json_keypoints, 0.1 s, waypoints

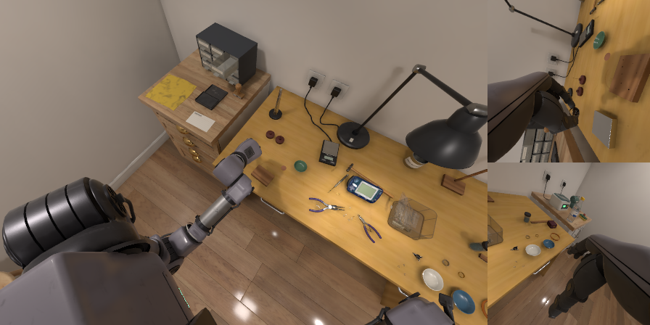R 469 -383 960, 14 -3 -99, 55 -83 10, 96, tips 15 -12 123, 26 105 124, 5 106 125, -16 106 122, -40 102 103. L 448 329 869, 24 55 -80, -97 20 -15, 7, tips 15 -30 125, 22 -60 126, 5 -44 66, -12 -42 58, -28 -39 53. Base. Camera 199 48 1547, 27 34 -90, 78 -63 0
{"right": {"points": [452.8, -379.9, 1078.6, 437.4, -334.9, 954.1, 501.5, -430.9, 965.5], "thumb": [15.0, -12.0, 123.1], "index": [25.9, 105.4, 124.4], "middle": [5.0, 106.3, 125.3], "ring": [-16.1, 106.2, 121.7], "little": [-39.7, 102.0, 103.2]}, "left": {"points": [419.5, 262.2, 964.6, 435.0, 331.4, 866.9, 461.1, 325.9, 870.9], "thumb": [15.0, -30.2, 124.7], "index": [21.6, -60.2, 125.8], "middle": [5.0, -44.2, 66.1], "ring": [-11.6, -42.0, 58.5], "little": [-27.5, -39.4, 53.3]}, "base": [0.0, 0.0, 0.000]}

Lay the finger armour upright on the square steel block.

{"right": {"points": [452.8, -380.0, 1078.8, 437.5, -335.0, 954.2, 501.5, -431.1, 965.7]}, "left": {"points": [411.0, 276.3, 952.2, 435.2, 343.1, 854.9, 454.2, 337.5, 857.9], "thumb": [15.5, -36.1, 123.2], "index": [20.6, -55.1, 124.4], "middle": [5.0, -44.3, 65.9], "ring": [-11.7, -42.0, 58.6], "little": [-27.4, -39.6, 53.0]}, "base": [-0.1, 1.1, 0.000]}
